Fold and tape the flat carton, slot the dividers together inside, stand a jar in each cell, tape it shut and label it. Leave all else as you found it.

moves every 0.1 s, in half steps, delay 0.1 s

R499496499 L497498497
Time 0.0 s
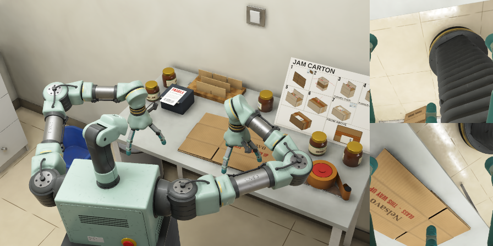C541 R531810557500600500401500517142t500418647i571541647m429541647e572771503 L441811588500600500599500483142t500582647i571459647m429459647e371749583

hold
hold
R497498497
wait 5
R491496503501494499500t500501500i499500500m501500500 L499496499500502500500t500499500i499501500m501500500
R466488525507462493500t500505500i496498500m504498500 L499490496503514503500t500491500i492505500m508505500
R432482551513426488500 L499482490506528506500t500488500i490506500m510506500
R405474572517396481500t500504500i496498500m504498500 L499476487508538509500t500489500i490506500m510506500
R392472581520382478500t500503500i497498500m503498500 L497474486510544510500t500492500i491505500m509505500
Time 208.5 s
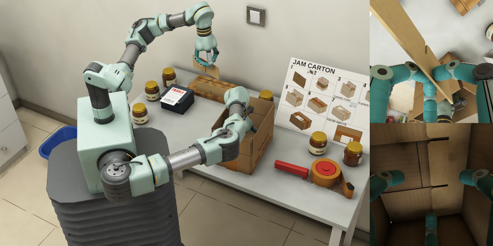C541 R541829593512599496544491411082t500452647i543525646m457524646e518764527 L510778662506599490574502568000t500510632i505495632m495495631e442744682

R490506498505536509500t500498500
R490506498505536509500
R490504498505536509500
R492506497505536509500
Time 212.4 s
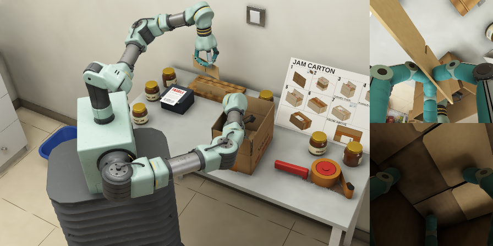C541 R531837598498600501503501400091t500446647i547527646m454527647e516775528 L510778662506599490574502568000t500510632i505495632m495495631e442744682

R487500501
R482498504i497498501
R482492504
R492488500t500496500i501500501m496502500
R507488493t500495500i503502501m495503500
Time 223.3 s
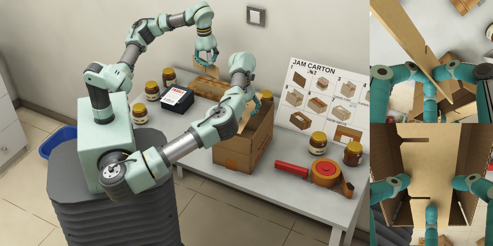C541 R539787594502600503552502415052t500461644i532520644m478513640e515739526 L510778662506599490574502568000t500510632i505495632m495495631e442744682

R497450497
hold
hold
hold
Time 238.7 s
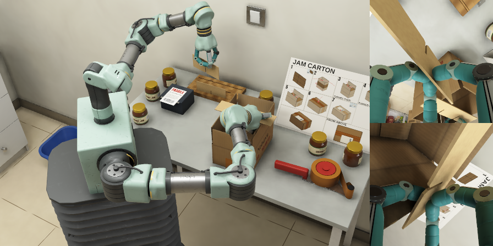C541 R557795594548559565535419548005t500485633i507505629m493506629e526763485 L510778662506599490574502568000t500510632i505495632m495495631e442744682

Rm496500502
Rt500503498i502500501m499499501
R497494497t500509494i493495495m508494495
R497492497t500516488i484490486m516490486
R497490497t500520484i480487480m520487480
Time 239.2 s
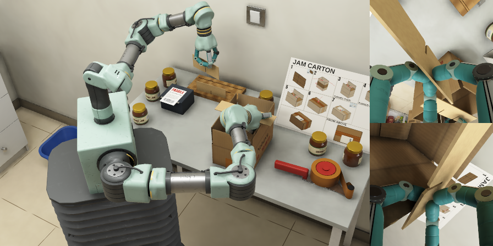C541 R557795594548559565535419548006t500486632i508506629m493506629e526763485 L510778662506599490574502568000t500510632i505495632m495495631e442744682

R497490497
R499484499t500520485i481487482m519487482
R499476499
R500468500i480487481e501490510
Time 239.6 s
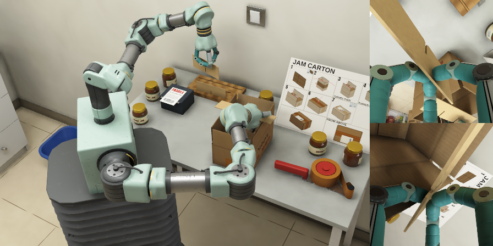C541 R557793594548559565535419548002t500489632i507506629m494506629e526762485 L510778662506599490574502568000t500510632i505495632m495495631e442744682

R499464501m519486480e500486508
R499452499
R497438497i481487479
R497422497
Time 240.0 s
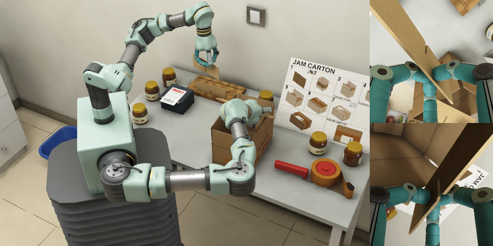C541 R557788594548559565535419548001t500491631i506505630m495506630e526759486 L510778662506599490574502568000t500510632i505495632m495495631e442744682

R496422496
R496440496
hold
hold
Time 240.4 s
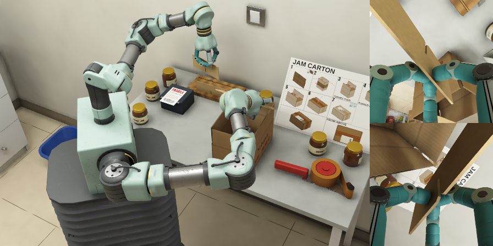C541 R557777594548559565535419548001t500491631i506505630m495506630e526752486 L510778662506599490574502568000t500510632i505495632m495495631e442744682

R497494497
hold
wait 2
R486500488493520515500
R475504480487540532500
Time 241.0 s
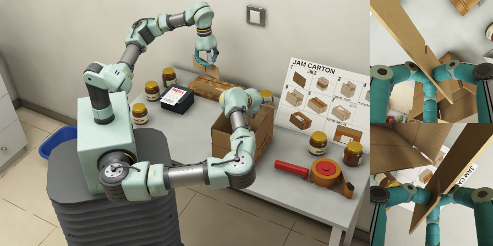C541 R557776594548559565535419548001t500491631i506505630m495506630e526750486 L510778662506599490574502568000t500510632i505495632m495495631e442744682

R464506474478556546500
R461508471475564552500
R460508472473566553500
R461510474473568553500
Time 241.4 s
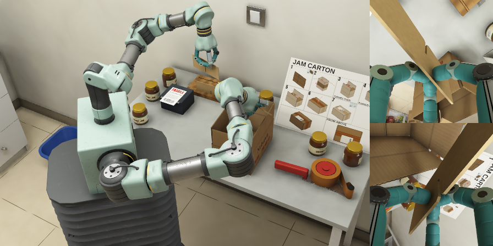C541 R553778590548574547560433543001t500491631i506505630m495506630e524742492 L510778662506599490574502568000t500510632i505495632m495495631e442744682

R461508477473566553500
R462508481473566553500e477470586
R462508486473566553500
R463510491475568555500
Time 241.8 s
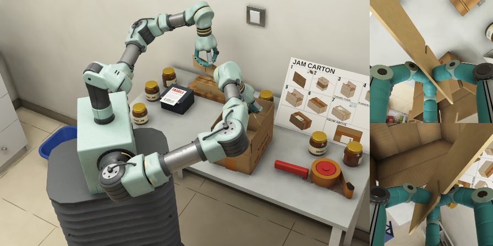C541 R547780586536591520588459524001t500491631i506505630m495506630e521734504 L510778662506599490574502568000t500510632i505495632m495495631e442744682

R465516495476568553500
R468526495476564550500
R475550497482548539500
R480580497488532525500
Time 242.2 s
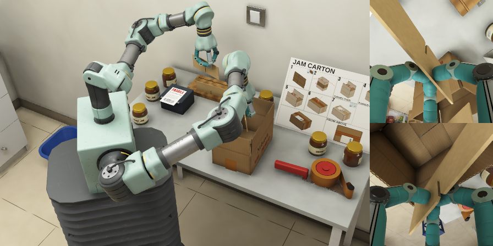C541 R541783585512599498599488493001t500491631i506505630m495506630e517732517 L510778662506599490574502568000t500510632i505495632m495495631e442744682

R487612495
R493626496
R496598496
R497558497
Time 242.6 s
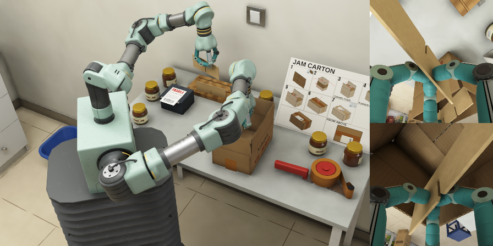C541 R539798584500600492598499480001t500491631i506505630m495506630e518741521 L510778662506599490574502568000t500510632i505495632m495495631e442744682

hold
hold
hold
hold
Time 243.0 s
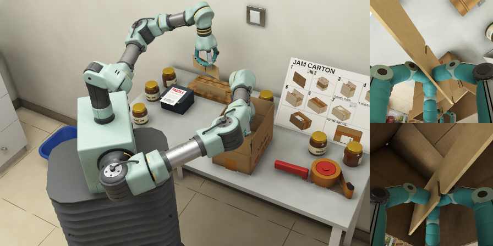C541 R539805584500600492598498479001t500491631i506505630m495506630e519746521 L510778662506599490574502568000t500510632i505495632m495495631e442744682

R497536497500506500500e503538503
R494572500501512499500
R492602500501518499500
R489604503503522497500
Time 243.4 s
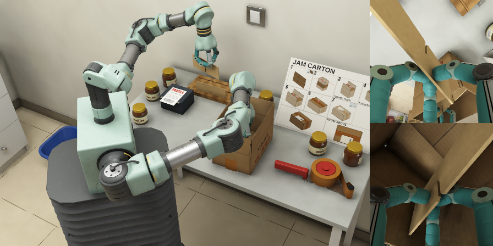C541 R538810584500600492597498477001t500491631i506505630m495506630e520750521 L510778662506599490574502568000t500510632i505495632m495495631e442744682

R483590502501528499500
R480574502501534499500
R480558502501532499500
R483548502501528499500
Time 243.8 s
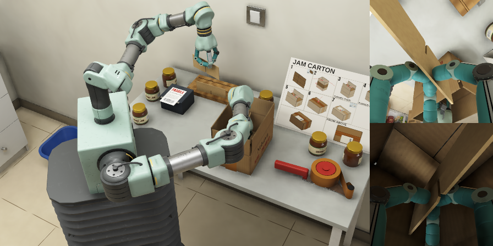C541 R537825585499600492593498464001t500491631i506505630m495506630e521761521 L510778662506599490574502568000t500510632i505495632m495495631e442744682

R487538501500518500500
R494528500
R496518498500504500500
hold
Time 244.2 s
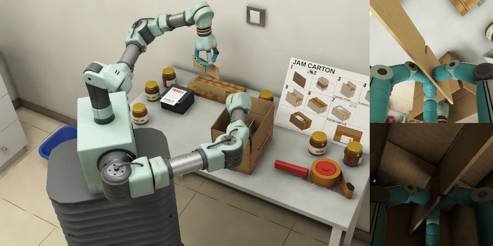C541 R535832586499600493588498453001t500491631i506505630m495506630e520766521 L510778662506599490574502568000t500510632i505495632m495495631e442744682

hold
hold
Rt500513490i485489485m515489485
Rt500505497i494496496m506496496
Rt500499500i501500500m499500500
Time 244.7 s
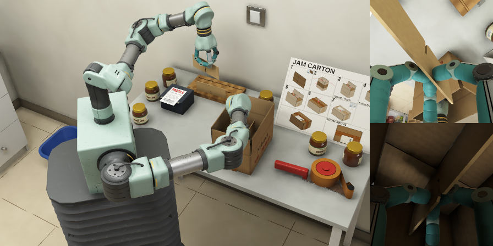C541 R535833586499600493588498452001t500491631i506505630m495506630e520767521 L510778662506599490574502568000t500510632i505495632m495495631e442744682

Rt500498500i502501500m498501500
Rt500497500i502501500m497501500
Rm498501500
hold
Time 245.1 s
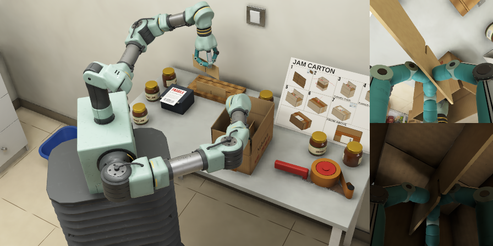C541 R535833586499600493588498452005t500488632i508506631m493507630e520767521 L510778662506599490574502568000t500510632i505495632m495495631e442744682

Rt500499500i501501500
R499496499501500499500i502501501m498500501 L500496492
R499492499510500496500t500499501i503500502m497500502 L521498464
R499488499517500492500m497500502 L544500433
R499486499524500491500i502500501e514522454 L564502405
R501484499526500489500m498500501e512526452 L573502391
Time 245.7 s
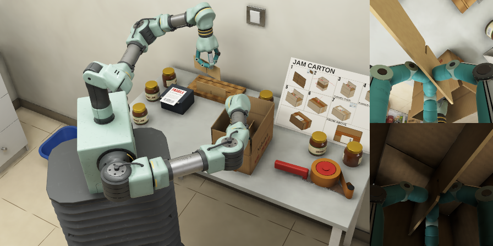C541 R534833586500600496588498452009t500486632i510507632m490507632e521768519 L512778659506599490574502568000t500510632i505495632m495495631e445744681

R500484500527500488500 L574504387
R499484501526500489500t500504500i497498500m503498500 L574504387
R497488500520500492500t500505500i496497500m504498500 L572504390499498499500
Rt500505500m504498500 L572502393499496499500
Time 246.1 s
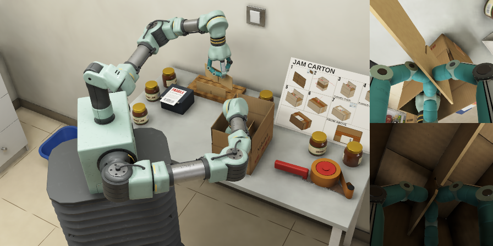C541 R535831587506599510588499452010t500487633i511507632m489507633e523771511 L524779642506599490574502568000t500510632i505495632m495495631e459743674

Rt500500499i498499500m500499500 L569502395500494500500
R499496499t500507494i491494492m509494492 L570502397499494501500
Rt500515488i482489482m518489482 L569502398499494501500
Rt500520484i478486475m523486475 L567504397
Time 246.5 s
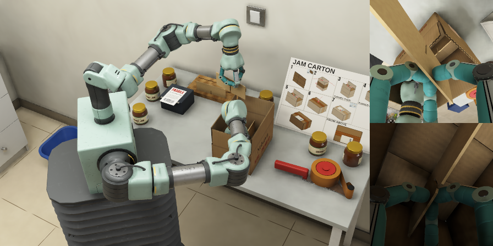C541 R535830587508599515588500452004t500489632i508505632m492505632e524773508 L536780626506599490572503569000t500510632i505495632m495495631e473742664

Rm522486477 L567502397500494500500
Ri479486477m521486477 L566502401
Rt500520484 L548500426500496500500
hold
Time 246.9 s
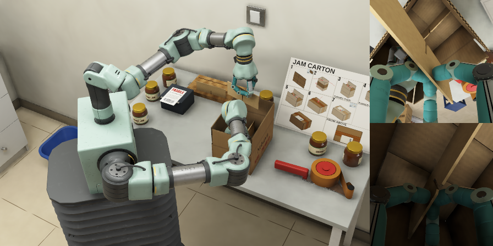C541 R535830587508599515588500452001t500490632i506505631m494505630e524772508 L547780611505599490570504571000t500510632i505495632m495495631e485741652

hold
hold
L497498497499500499500
hold
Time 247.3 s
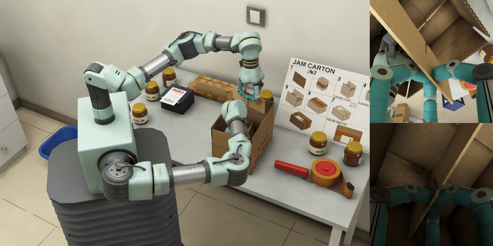C541 R535830587508599515588500452001t500491632i505506631m495506631e524772508 L550781605505599490569504572000t500510632i505495632m495495631e489741647

Rt500519483
L497502497
L497526497e504528502
R497498497 L499556499500498500500e506548506
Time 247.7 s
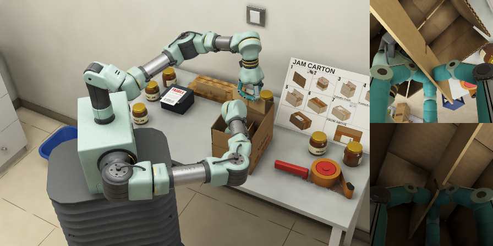C541 R535830587508599515588500452000t500491632i505506631m495506631e524772508 L550781605506599489569504572000t500510632i505495632m495495631e489742647

R499500499 L499580499e510568507
L499592499e503568511
L499594499500498500500e501570510
R497500497 L499596499
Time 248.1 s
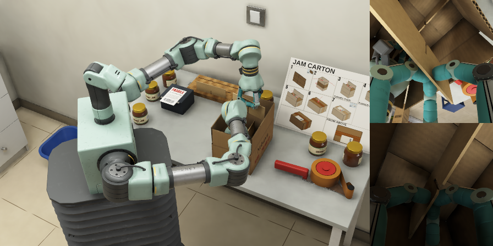C541 R535830587508599515588500452000t500491632i505506631m495506631e524773508 L550793605506599489569504573000t500510632i505495632m495495631e489752650

L499596499500498497500
L497590497
L496566498
L496538498500498500500
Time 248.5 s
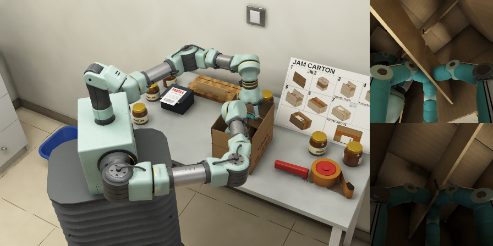C541 R535830587508599515588500452000t500491632i505506631m495506631e524773508 L550807605506599489568504573000t500510632i505495632m495495631e489760651

hold
L497502497
hold
hold
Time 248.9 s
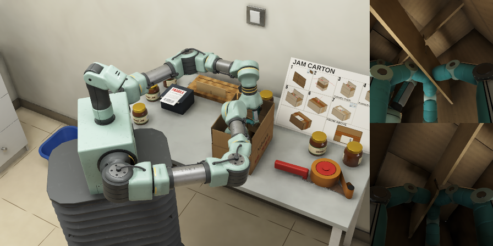C541 R535830587508599515588500452000t500491632i505506631m495506631e524773508 L550812606506599489567504574000t500510632i505495632m495495631e489763651

hold
L499510499500492500500
L499524499500482500500
L500536500500474500500
L501540499500470500500
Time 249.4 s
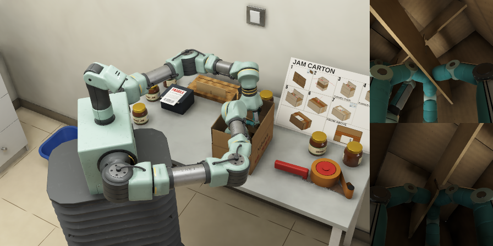C541 R535830587508599515588500452000t500491632i505506631m495506631e524773508 L550814606507599489564504577000t500510632i505495632m495495631e489764651

L501538499500470500500
L500534497500472500500
L499530496501480499500
L497526497
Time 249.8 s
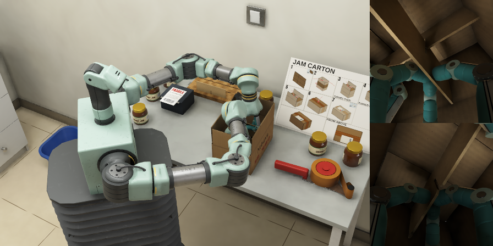C541 R535831587508599515588500452000t500491632i505506631m495506631e524773508 L551820606508599490551504586000t500510632i505495632m495495631e488769651

L497526497
L499524499
L499516499
hold
